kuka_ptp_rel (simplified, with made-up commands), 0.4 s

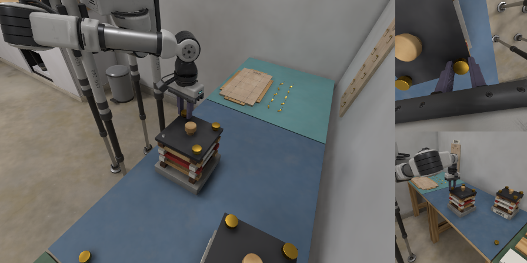R joints 72 109 -82 135 -71 82 140, 571 -10 194, 0 0 -100, -98 -21 0, 27. Torso joints 653. Base. Camera 985 -347 613, -52 51 -69, 66 75 6

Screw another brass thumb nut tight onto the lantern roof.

PTP_REL {A1 -0.01, A2 0.05, A3 0.01, A4 0.06, A5 -0.01, A6 -0.05, A7 0.21}
GRIP(38.7)
